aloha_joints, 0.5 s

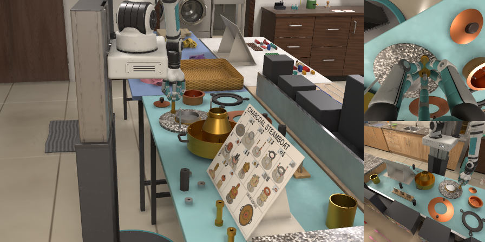R joints -71 55 107 1 18 51, 216 449 93, 0 0 -100, 95 32 0, 18, tips 0 -18 146, 18 -6 147, 11 14 146, -10 13 146, -16 -6 147. Torso joints 860. Base. Camera 104 -1597 847, 7 92 -39, 100 -7 2
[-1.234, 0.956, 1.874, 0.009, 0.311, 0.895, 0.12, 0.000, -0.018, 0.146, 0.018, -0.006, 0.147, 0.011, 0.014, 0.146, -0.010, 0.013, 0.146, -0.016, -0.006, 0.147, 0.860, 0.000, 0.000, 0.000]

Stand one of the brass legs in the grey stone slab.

[-1.233, 0.956, 1.875, 0.006, 0.312, 0.897, 0.14, 0.000, -0.020, 0.147, 0.020, -0.007, 0.147, 0.012, 0.016, 0.146, -0.012, 0.016, 0.146, -0.017, -0.006, 0.147, 0.860, 0.000, 0.000, 0.000]
